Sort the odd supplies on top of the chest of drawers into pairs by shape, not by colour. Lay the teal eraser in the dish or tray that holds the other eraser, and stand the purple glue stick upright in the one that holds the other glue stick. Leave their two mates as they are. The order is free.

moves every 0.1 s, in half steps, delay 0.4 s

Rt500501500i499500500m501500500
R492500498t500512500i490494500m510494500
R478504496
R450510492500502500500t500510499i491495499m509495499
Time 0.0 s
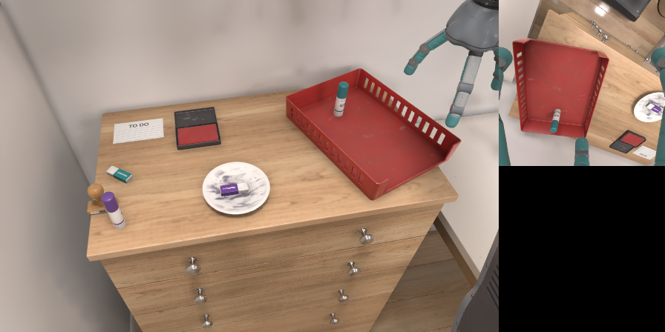C547 R584596384500600500402500482142t500418647i571541647m429541647e570541307

R422516491500506500500t500507499i491495499m509495499
R394522487500510500500t500506500i490495500m510495500
R376526485500516500500t500506500i490494500m510494500
R364530481500524500500t500506500i489494500m511494500
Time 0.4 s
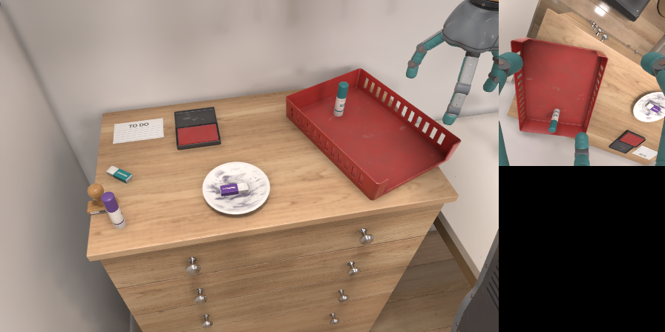C547 R582596383500600500402500482125t500429647i561535647m439535647e570541306

R360530481500532502500t500507500i490494500m510494500
R358530481500538502500t500508500i490494500m510494500
R358530481500540502500t500508500i490494500m510494500
R358532481500542502500t500509500i490494500m510494500
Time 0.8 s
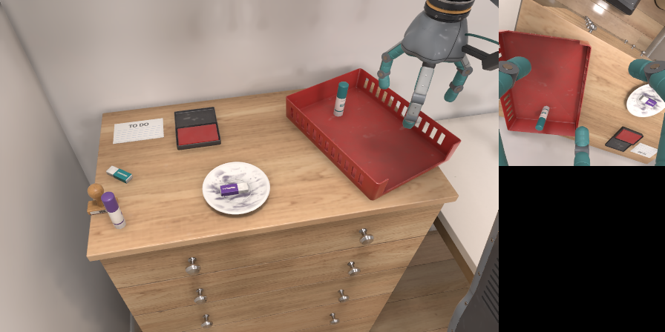C547 R566600382501600500401501488103t500437647i550529647m450529647e565540304

R356532481500542502500t500509500i490494500m510494500
R358532481500544502500t500511500i496497500m504497500
R358532481500544502500t500512500i496497500m504497500
R358532481500544502500t500512500i497498500m503498500
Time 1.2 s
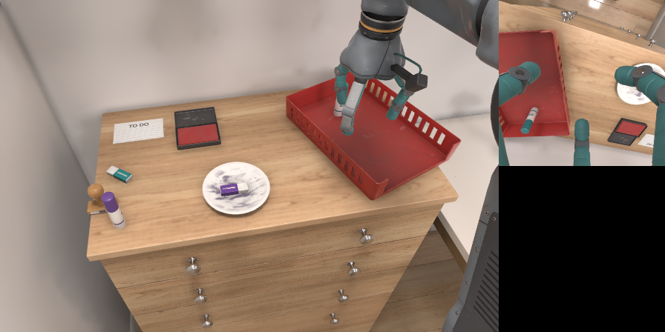C547 R543605379501600500400501508078t500447646i538522647m462522647e560540302

R358530481500544502500t500502500i494497499m506497499
R358530481500544502500t500510497i483491494m517491494
R358530481500544500500t500504499i495497499m505497499
R358530481500542500500t500512497i490494496m510494496
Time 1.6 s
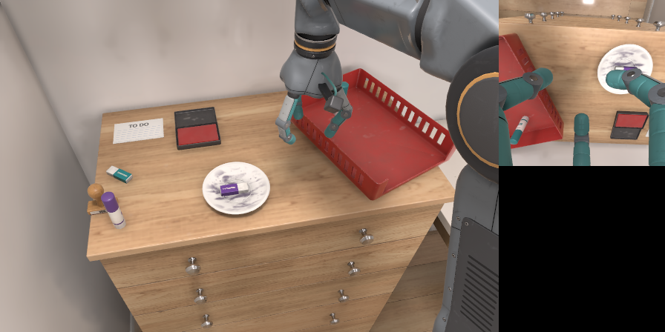C547 R520610377501600500405501532058t500460647i531518647m469518647e552541305

R358532481500542502500t500499502i509505503m491505503
R358532481500544502500t500497502
R358532481500544502500
R358530481502544502500
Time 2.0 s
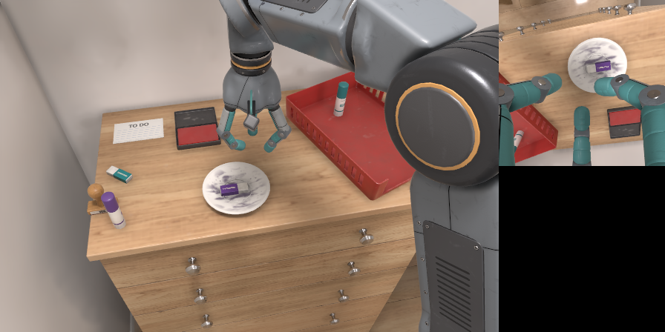C547 R497615374501600500415501553036t500469645i521512644m479512644e543544309

R358530481502542502500
R360530481500540502500
R360532481500538502500
R364534481500532502500
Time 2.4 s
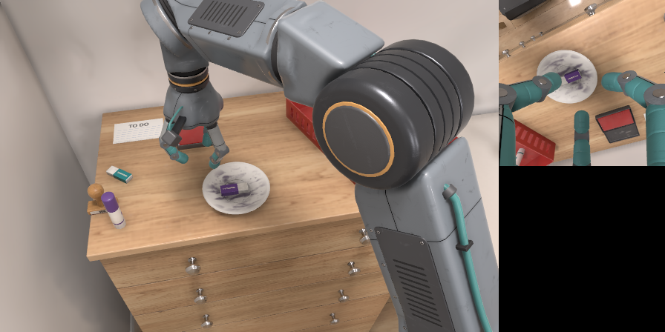C547 R474621371501600500430501572049t500467647i528516646m472516646e529551314

R372538483500526502500
R390540485500518502500
R412544489
R438542491500506502500
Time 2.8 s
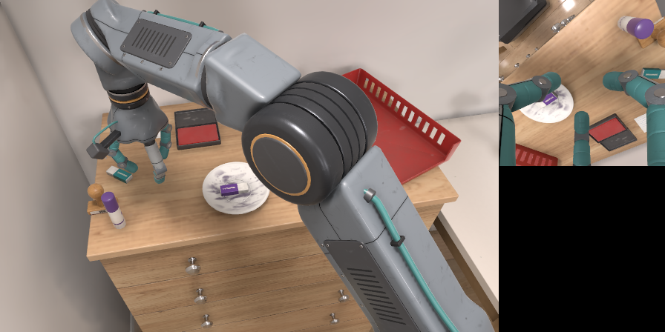C547 R451626369501600500448501585050t500467647i529516646m471516646e514562319

R464536494
R482524496
R494512498
hold
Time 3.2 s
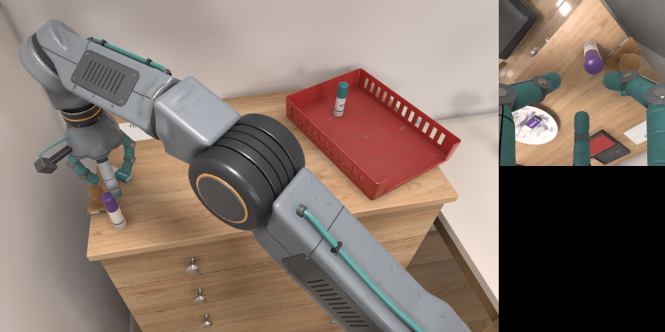C547 R434633367501600500457501590050t500467647i529516646m471516646e499577322

hold
hold
R502498500
hold
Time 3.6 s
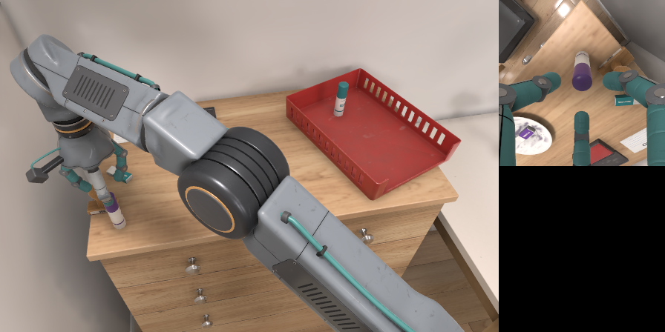C547 R430637366500600500457500590050t500467647i529516646m471516646e495583323

hold
R502506500
R504520498
R504534498502500500500
R504546498t500502500i499500500m501500500
R502544498t500505500i496498500m504498500
R502536498t500505500
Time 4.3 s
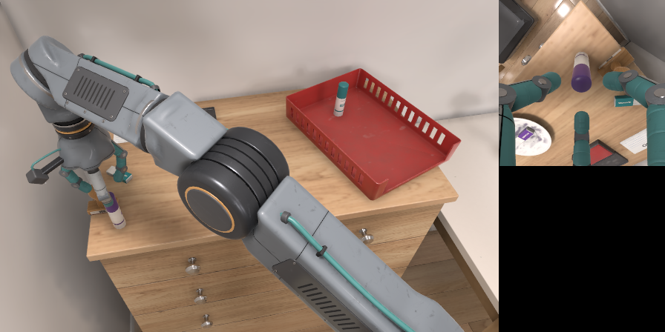C547 R430638366500600500457500590050t500467647i529516647m471516646e495583323

R502522498i496498500m504498500
Rt500503499i496498499m504498499
R502504500t500507498i492495497m508495497
R502500500t500503499i498498499m502498499
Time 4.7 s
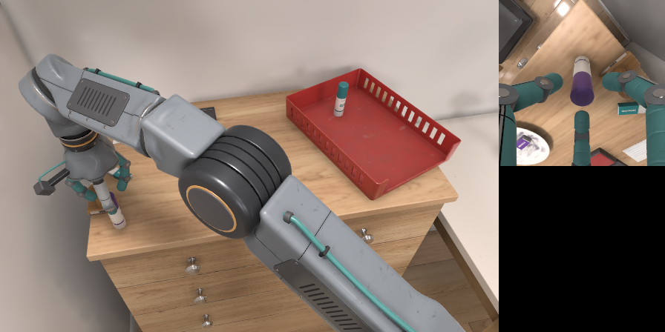C547 R430645366500600500457500590045t500470647i527516647m473516647e495582322

Rt500504499i495497499m505497499
Rt500502501i499500502m501500502
hold
Rt500502501i498499501m502499501
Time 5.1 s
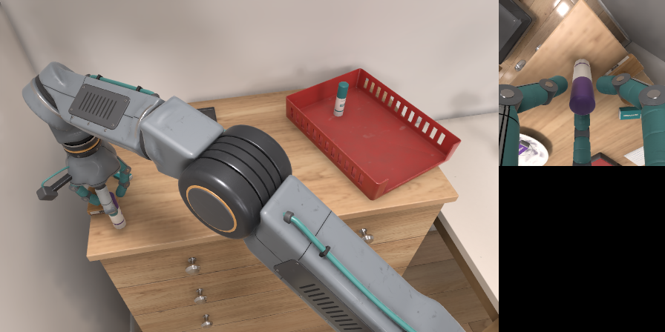C547 R430647366500600500457500590031t500476645i520512645m480512645e495581322

Rt500504500i497498500m503498500
Rt500504500i496497500m504497500
Rt500504500i496498500m504498500
Rt500499500i500499500m500499500
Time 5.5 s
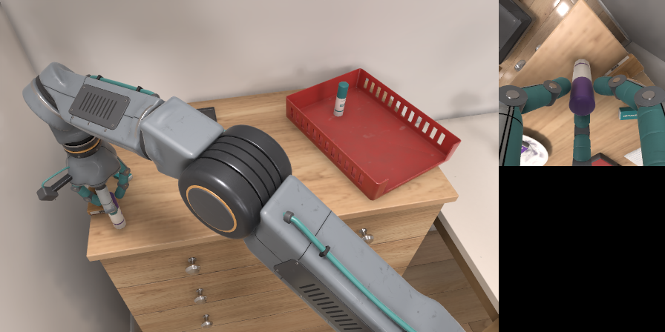C547 R430647366500600500457500590028t500479646i519511646m481511646e495582322

Rt500503498i495497497m505497497
Rt500507497i491494495m509495495
Rt500510496i488493494m512494494
hold
hold
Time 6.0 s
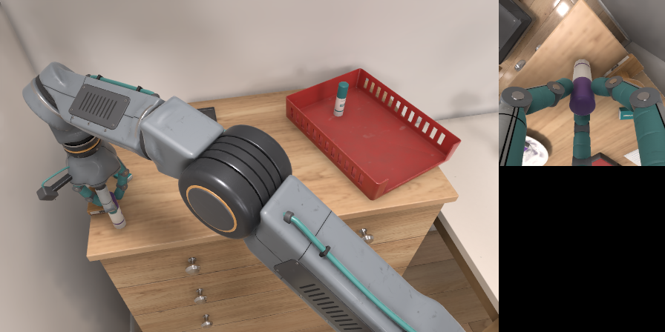C547 R430647366500600501457500590023t500481647i517510647m483509647e495581322

Rm510494495
hold
R504496500
R504494500
hold
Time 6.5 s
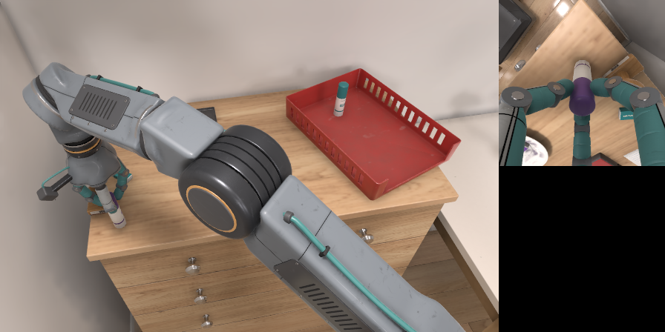C547 R430647366500600500457500590020t500482646i516509646m485509646e495582322

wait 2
R504494498
R506484500
R512470502
R534454514500502500500
R560446525500504500500
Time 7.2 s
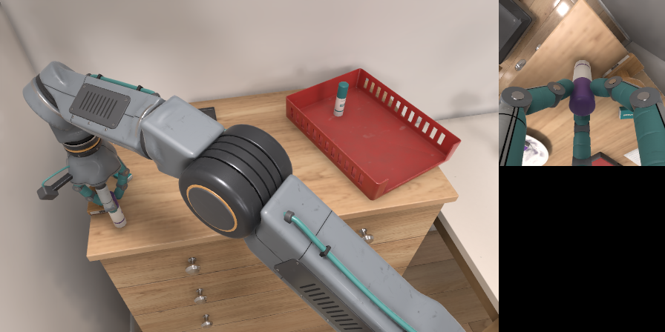C547 R430647366500600501457500590020t500482646i516509646m485509646e496581322

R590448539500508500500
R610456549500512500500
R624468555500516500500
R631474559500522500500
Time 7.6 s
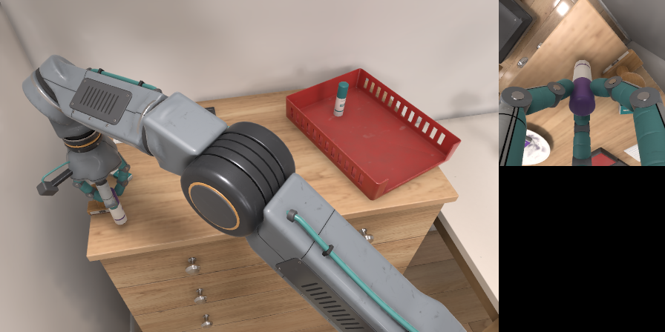C547 R432643367500600501457500591020t500482646i516509646m485509646e497580322

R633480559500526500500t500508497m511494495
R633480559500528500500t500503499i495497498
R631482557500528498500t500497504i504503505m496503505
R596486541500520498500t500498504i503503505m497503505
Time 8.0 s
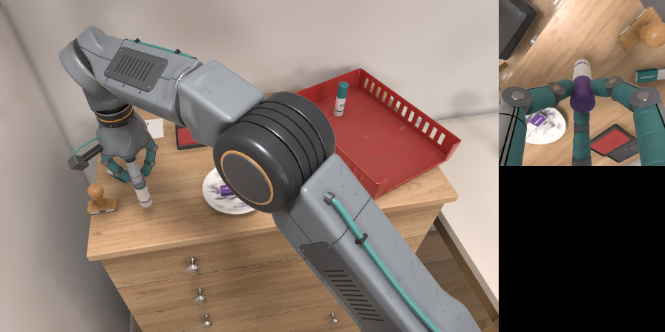C547 R447636374500600501463499593018t500483646i515509646m485508645e508569323

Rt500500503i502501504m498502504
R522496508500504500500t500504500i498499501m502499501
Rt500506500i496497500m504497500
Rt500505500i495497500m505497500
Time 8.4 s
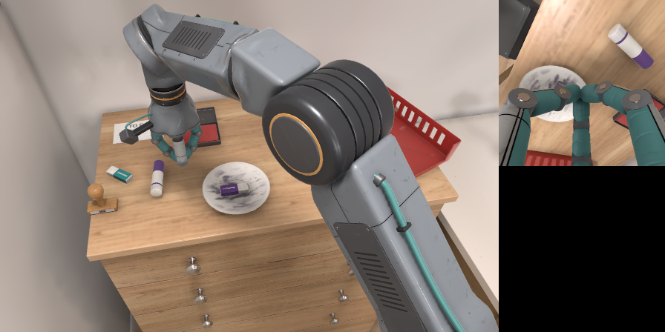C547 R468633383500600500476499597002t500490644i507504643m493504643e520561325

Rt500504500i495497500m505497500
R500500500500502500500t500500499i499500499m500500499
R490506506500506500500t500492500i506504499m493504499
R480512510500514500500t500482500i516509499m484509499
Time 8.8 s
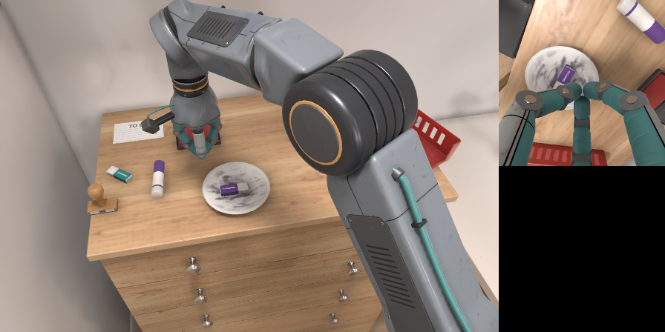C547 R474632386500600500481500598002t500492647i508505647m492505647e524560325

R472518514498526502500t500480499i520512499m480511499
R468518516498536502500t500482499i517509500m484509500
R472518514498544502500
R474516514498546502500t500495500i504502500
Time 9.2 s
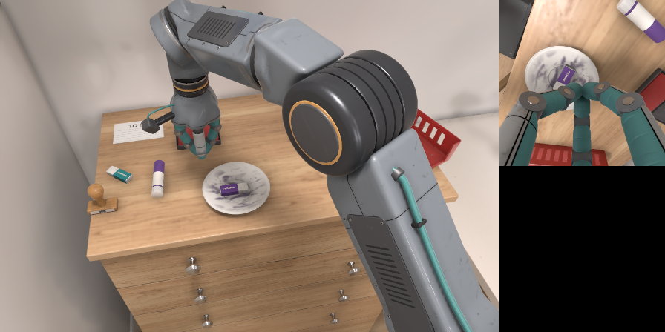C547 R474633386500600500482500598003t500491647i508505647m492505647e524560326

R478514512500548502500
R478514512500548502500
R478514510498550502500
R478512510498550502500
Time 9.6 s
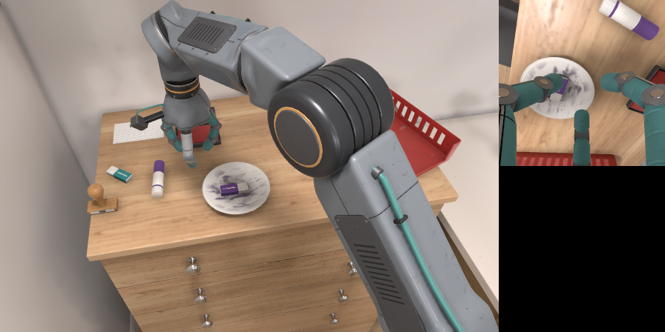C547 R469636389500600499499501600047t500468647i527516647m473516647e520565329

R478514510498550502500
R478512512498548502500
R478514512498548502500
R478514512498548502500
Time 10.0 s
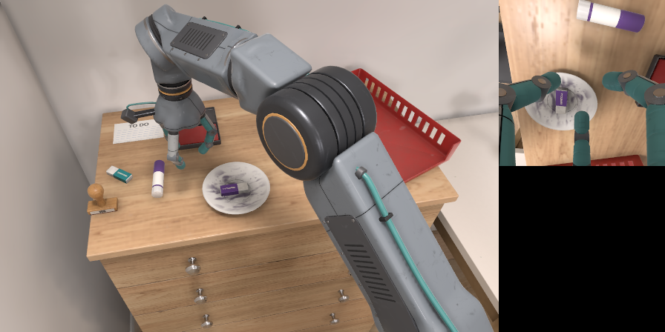C547 R465638391499600499525501597050t500467647i528516647m472516647e517569332

R478514510498548502500
R478514510500548502500
R480514510500548502500
R480514512498550502500
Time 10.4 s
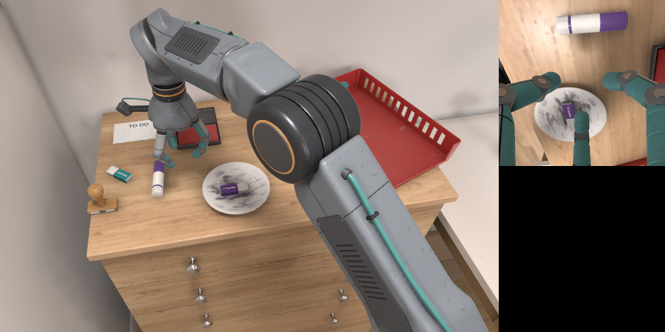C547 R461641393497600498550503586050t500467647i528516647m471516647e514573334

R480514512498550502500
R480516512498550502500
R480516510498548502500
R480516510498548502500
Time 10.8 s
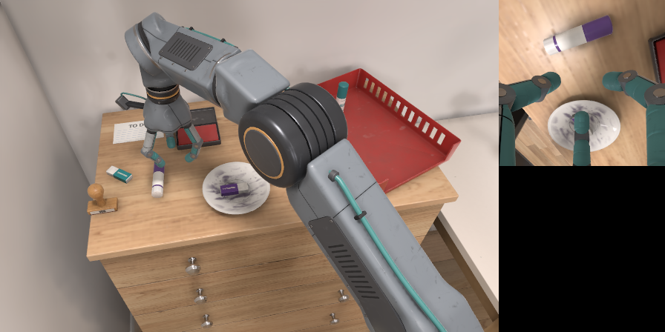C547 R458644395496600498571504570050t500467647i528516647m471516647e512577336

R480516510498548502500
R480520510498548502500
R480526510500548502500
R480530510500542502500
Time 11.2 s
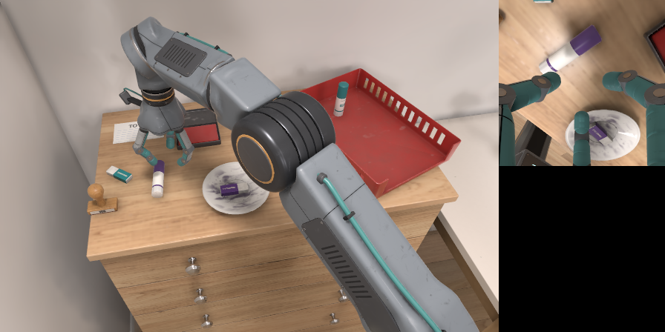C547 R454646397495600498588505548050t500467647i528516647m471516647e509582338

R484530508500530502500
R490526506500518500500
hold
R498506500500504500500
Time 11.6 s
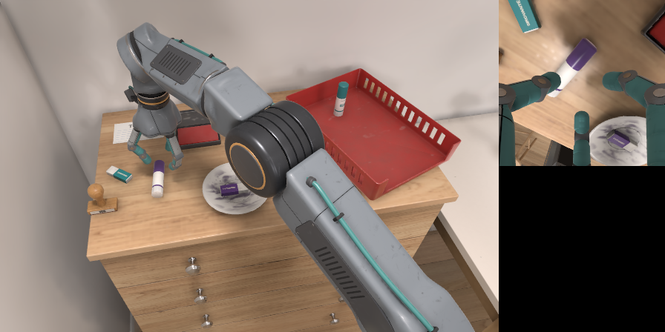C547 R450650398494600499597506523050t500467647i528516647m471516647e507587340

hold
hold
hold
hold
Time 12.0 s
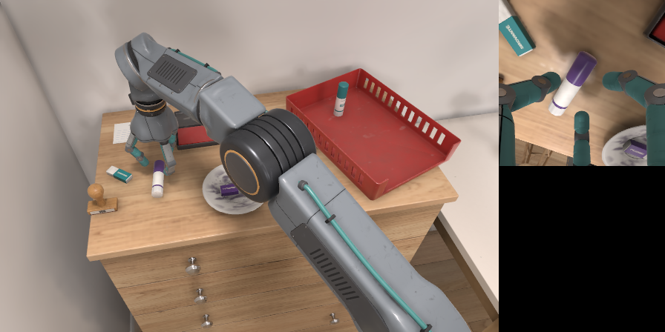C547 R448654400493600500599507509050t500467647i528516647m471516647e505591341

R504510500500498498500
R502524500500498496500
R502536498
R500538498502498496500
R502534498
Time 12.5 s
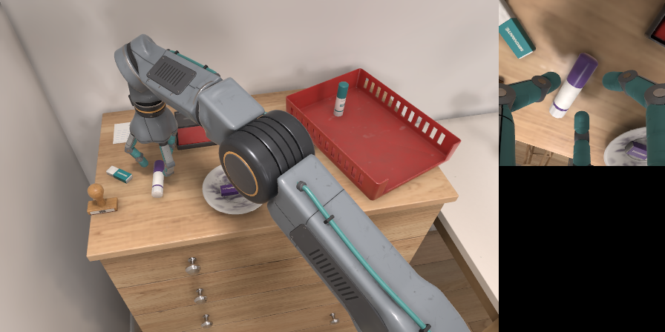C547 R448655400493600499599507509050t500467647i528516647m471516647e505592342

R502526498
hold
hold
R502500498500500500500
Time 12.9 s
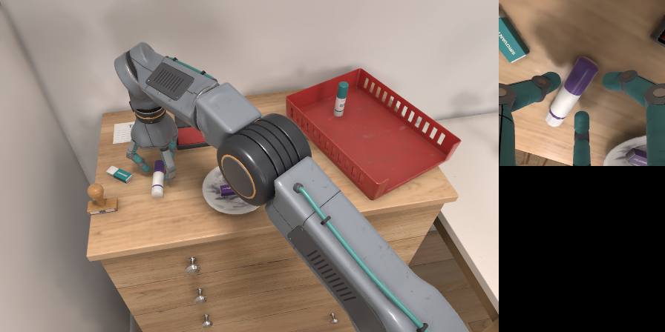C547 R448660400495600499599505510050t500467647i528516647m471516647e504594342

Rt500505500i496498500m505497500
hold
Rt500505500i496498500
Rt500505500i496498500m505497500
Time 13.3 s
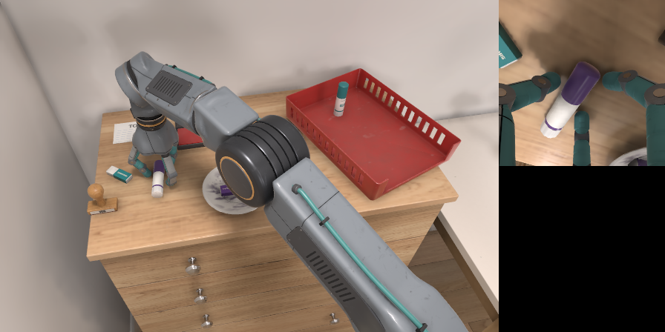C547 R448663400496600500599504510050t500467647i528516647m471516647e504594342

Rt500505500i496498500m505497500
Rt500505500i496497500
Rt500500499i496497500m501500500
Rt500499500i495497500
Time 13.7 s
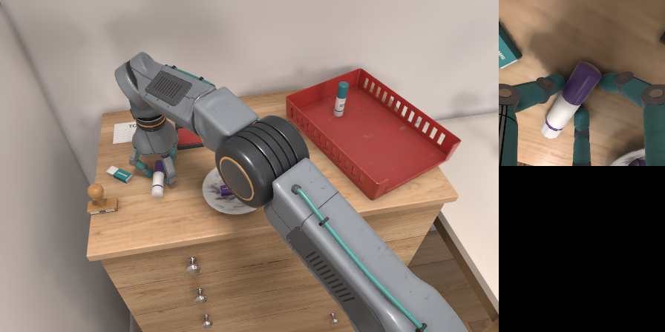C547 R448664400496600500599504510041t500472647i525514647m476514647e503594342

Ri495497499
Ri495496500
Rt500503499i498498499m502498499
Rt500507497i495496497m507495497
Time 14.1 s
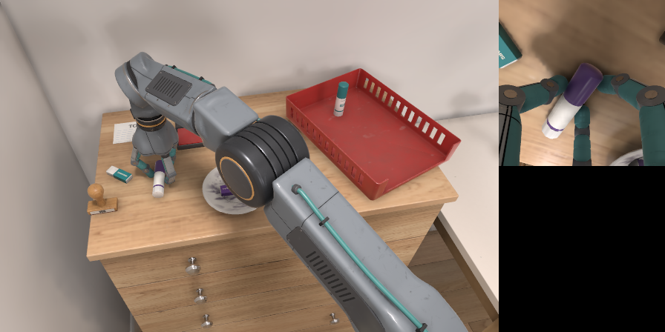C547 R448664400496600500599504510034t500475647i522513647m479513647e503594342

Rt500509497i493495496m509494496
hold
Ri494495497
hold
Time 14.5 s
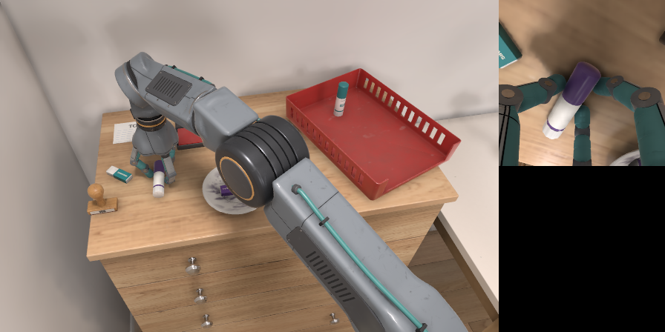C547 R448664400496600500599504510032t500473647i517511647m479513647e503594342

hold
R502482500
R504464500
R518438504
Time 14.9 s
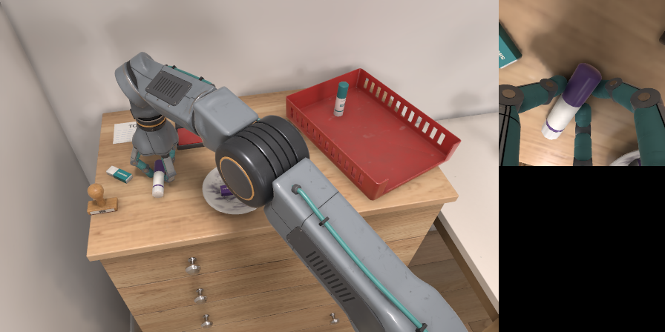C547 R448664400496600500599504510026t500475647i515511646m484511645e503594342

R538420508504500502500
R572416515510496504500
R600422521518494508500
R622440525526492512500
